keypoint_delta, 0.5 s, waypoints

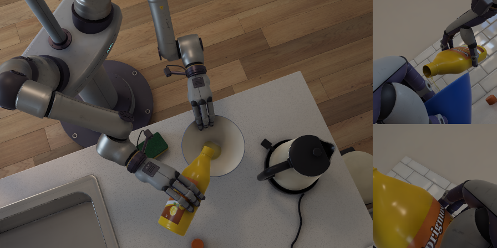R 1 1132 102, 61 60 -51, 53 -79 -29, 91, tips 18 -4 137, 27 104 139, 6 103 138, -16 103 134. L 46 1210 321, 19 60 -78, -9 80 59, 0, tips 17 -38 136, 23 -56 138, 6 -54 135, -12 -53 134. Camera 2246, 0 97 26, 100 0 0

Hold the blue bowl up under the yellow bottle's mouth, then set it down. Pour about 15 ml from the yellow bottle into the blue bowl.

R495500491517493515495517510t500535500i499484501m500491499r500495500 L500500501500497498500497499t502469486i499515494m500503498r500505498
